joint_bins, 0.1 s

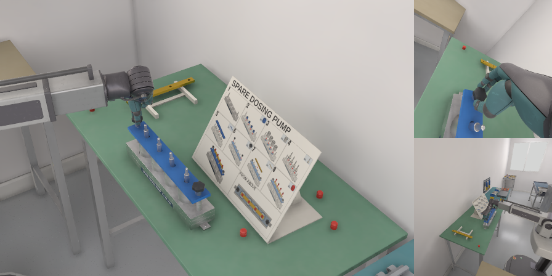R joints 12 90 120 37 -86 -84, 657 -9 143, -1 0 -100, 33 94 0, 26, tips 15 24 122, 24 65 123, 6 65 122, -8 28 64, -17 31 57. Torso joints 695. Base. Camera 146 -1387 1220, 38 68 -63, 87 -49 -1

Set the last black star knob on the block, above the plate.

125 128 112 118 152 166 30 127 128 129 128 128 128 128 128 128 128 128 128 128 128 128 128 128 128 128
